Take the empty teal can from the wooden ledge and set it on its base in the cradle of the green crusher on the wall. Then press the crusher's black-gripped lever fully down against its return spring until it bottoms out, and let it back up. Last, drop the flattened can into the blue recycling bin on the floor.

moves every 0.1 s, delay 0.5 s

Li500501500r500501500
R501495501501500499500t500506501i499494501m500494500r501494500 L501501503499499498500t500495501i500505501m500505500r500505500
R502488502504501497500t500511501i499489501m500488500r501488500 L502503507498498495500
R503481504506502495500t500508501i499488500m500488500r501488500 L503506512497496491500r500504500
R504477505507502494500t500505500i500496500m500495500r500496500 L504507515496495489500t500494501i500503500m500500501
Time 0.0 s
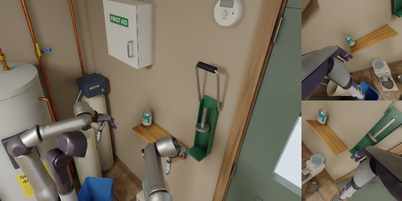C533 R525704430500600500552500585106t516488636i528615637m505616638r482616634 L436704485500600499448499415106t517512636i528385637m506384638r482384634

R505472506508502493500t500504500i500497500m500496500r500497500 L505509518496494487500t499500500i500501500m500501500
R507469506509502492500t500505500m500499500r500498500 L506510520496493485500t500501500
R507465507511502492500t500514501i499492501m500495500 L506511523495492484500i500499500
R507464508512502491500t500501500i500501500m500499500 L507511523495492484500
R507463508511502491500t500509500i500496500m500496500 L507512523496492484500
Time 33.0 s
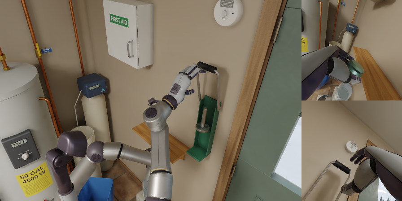C533 R543605453575520563515402513084t517501637i527601638m506602638r484602634 L503740475549559564579502439060t520477641i527397641m506404642r482384634

L466541515497498502500
L467541514497498502500
L468540514497497501500
L467541514497497501500
L468541514497498502500
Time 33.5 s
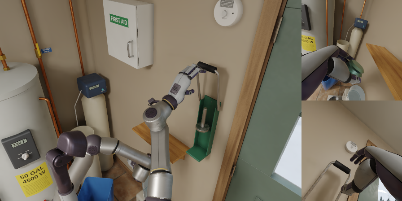C533 R543605453575520563515402513084t517501637i527601638m506602638r484602634 L482760484541566563583500445060t520477641i527397641m506404642r482384634

L468542514498498502500
L467541514498497501500
L467540514497497501500
L467542514497498502500
L468541513498498502500
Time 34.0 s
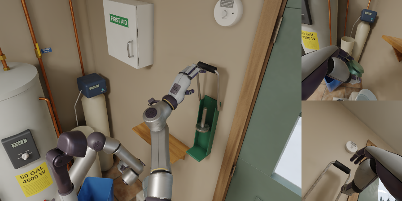C533 R543605453575520563515402513084t517501637i527601638m505602638r484602634 L462785493537571560586499448060t520477641i527397641m506404642r482384634

L467541514498497501500
L468540514498497501500
L468541514498498502500
L468541514498498502500
L467540514498497501500
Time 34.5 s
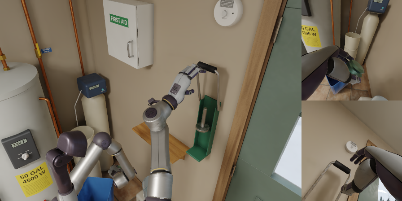C533 R543605453575520563515402513084t517501637i527601638m506602638r484602634 L446806500533574558587499452060t520477641i527397641m506404642r482384634

L467541514497497501500
L467542514497498501500
L468541514498498502500
L467541514498497502500
L467540514498497501500
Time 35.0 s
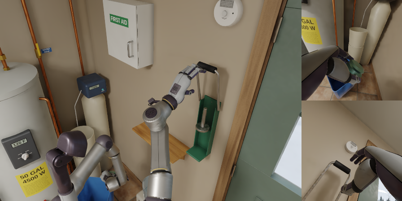C533 R543605453575520563515402513084t517501637i527601638m506602638r484602634 L426831509528577557590499456060t520477641i527397641m505404642r482384634

L466541514498498501500
L466542514498498502500
L469539513498498502500
L471536512497498501500
L474532511498498501500
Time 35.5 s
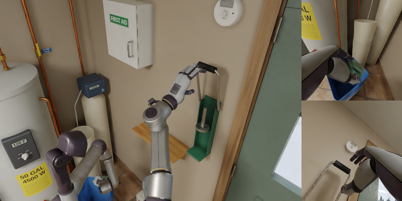C533 R543605453575520563515402513084t517501637i527601638m505602638r484602634 L410852516524580554592499460060t520477641i527397641m506404642r482384634

L476528510498498501500
L479525508
L482522508499499501500
L486518506499498501500
L488514505
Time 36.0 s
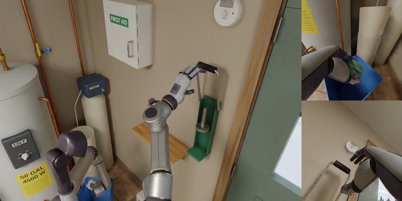C533 R543605453575520563515402513084t517501637i527601638m506602638r484602634 L392873524521583551593500463060t520477641i527397641m506404642r482384634

L494508502
hold
hold
hold
Lt500494500i500503501m500503500
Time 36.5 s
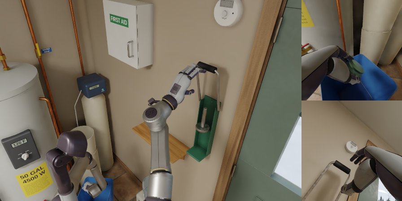C533 R543605453575520563515402513084t517501637i527601638m506602638r484602634 L382886529518585550594500465060t520477641i527397641m506404642r482384634

Lt501500500i500501500m500501500
Lt500501500i500499500m500499500
L499500500t500501500i500499500m500498500
Lt500501501m500497500
L500498500t500502501m500496500
L501489499t498515499i500496499m500490498
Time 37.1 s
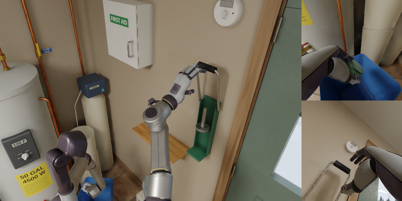C533 R543605453575520563515402513084t517501637i527601638m505602638r484602634 L382887529518585550594500466061t520478641i527397640m505404642r482384634

L501478497t498522497i501493498m500488497
L502469495t497524496i501492498m500487497
L502466495t498518496i501494498m500489497
L502466496t499512497i500496499m500494499
L501470496
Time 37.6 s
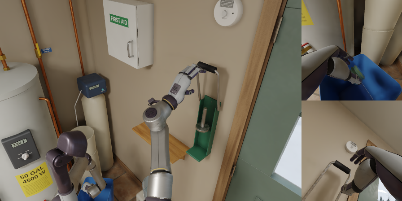C533 R543605453575520563515402513084t517501637i527601638m506602638r484602634 L382885529518585550594500466070t520483641i527395640m505399642r482384634

L502474496t500504499
L501480497i500499500
L500488499
L500496500
hold
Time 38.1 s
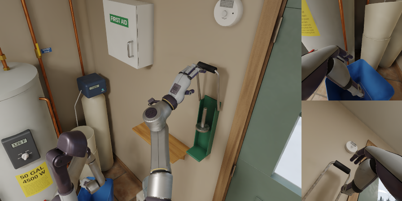C533 R543605453575520563515402513084t517501637i527601638m505602638r484602634 L382866526518585550594500466106t517511636i528386638m506384638r482384634

hold
hold
hold
hold
hold
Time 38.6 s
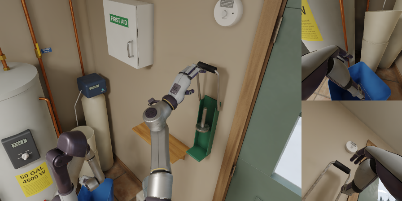C533 R543605453575520563515402513084t517501637i527601638m505602638r484602634 L383862525518585550594500466106t517512636i528385637m505384638r482384634

hold
hold
hold
hold
hold
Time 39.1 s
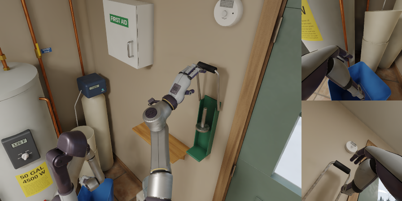C533 R543605453575520563515402513084t517501637i527601638m505602638r484602634 L383862525518585550594500466106t517512636i528385637m505384638r482384634

hold
hold
hold
hold
hold
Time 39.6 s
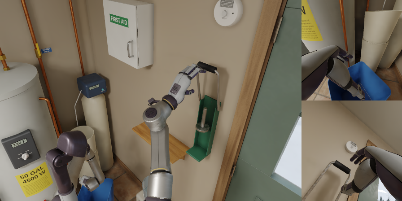C533 R543605453575520563515402513084t517501637i527601638m505602638r484602634 L383862525518585550594500466106t517512636i528385637m505384638r482384634

done
